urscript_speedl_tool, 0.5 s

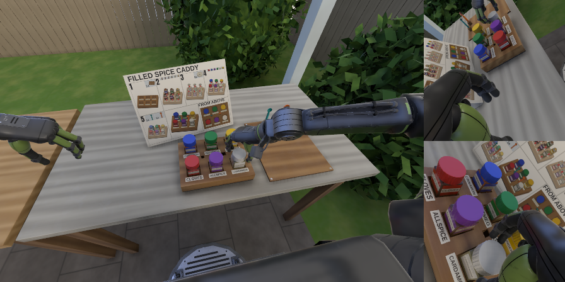R 97 469 334, 2 100 -1, -75 2 67, 60, tips 15 9 124, 23 84 125, 6 84 125, -10 40 66, -22 39 59. L -400 355 243, 0 100 -1, -94 0 -35, 61, tips 15 -9 125, 24 -85 126, 6 -85 126, -10 -40 66, -21 -39 60. Base. Head -11 50. Camera 567, 0 77 64, 100 0 0

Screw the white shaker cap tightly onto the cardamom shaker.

speedl(in_tool([0.000, 0.001, -0.002, 0.00, -0.01, -1.09]), a=5) # right
rq_move(96) # right
set_thumb([0.000, 0.000, 0.000]) # right
set_index([0.000, 0.000, 0.000]) # right
set_middle([0.000, 0.000, 0.000]) # right
set_ring([0.000, 0.000, 0.000]) # right
set_little([0.000, 0.000, 0.000]) # right
speedl(in_tool([0.000, 0.001, 0.000, 0.00, 0.00, 0.00]), a=5) # left
rq_move(93) # left
set_thumb([0.000, 0.000, 0.000]) # left
set_index([0.000, 0.000, 0.000]) # left
set_middle([0.000, 0.000, 0.000]) # left
set_ring([0.000, 0.000, 0.000]) # left
set_little([0.000, 0.000, 0.000]) # left
set_base([0.000, 0.000, 0.000])
set_head([0.00, 0.00])
